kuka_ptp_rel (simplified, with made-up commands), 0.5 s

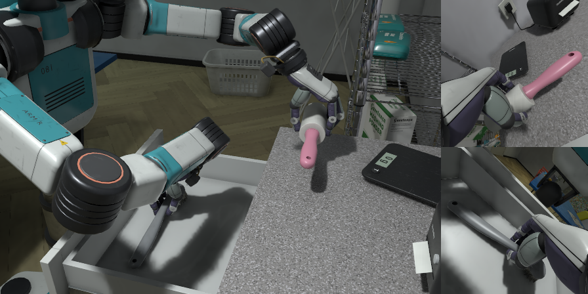R joints 73 13 -100 99 103 -90 -107, 285 27 791, 0 -1 -100, -97 -24 0, 11, tips 15 34 121, 21 61 122, 4 59 122, -12 58 119, -27 60 108. L joints 74 50 -64 111 48 -89 64, 571 202 990, 0 0 -100, -98 -18 0, 48, tips 15 -13 122, 20 -77 123, 4 -76 123, -12 -77 119, -28 -74 107. Torso joints 382. Camera 758 -618 1433, -39 77 -51, 89 45 -1

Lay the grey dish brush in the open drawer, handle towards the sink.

R: PTP_REL {A1 -0.10, A2 0.04, A3 -0.08, A4 0.04, A5 -0.12, A6 0.09, A7 0.00}
R: GRIP(12.9)
R: SET_thumb({thumb_x 0.8, thumb_y -7.5, thumb_z 2.1})
R: SET_index({index_x 0.1, index_y 4.9, index_z 0.9})
R: SET_ring({ring_x -0.1, ring_y 3.2, ring_z 0.5})
R: SET_little({little_x 0.6, little_y 1.3, little_z 0.1})
L: GRIP(32.8)
L: SET_thumb({thumb_x 1.0, thumb_y -11.5, thumb_z -3.9})
L: SET_index({index_x 0.1, index_y 6.0, index_z -0.4})
L: SET_middle({middle_x -0.2, middle_y 2.5, middle_z -1.0})
L: SET_ring({ring_x 0.8, ring_y 1.0, ring_z 0.2})
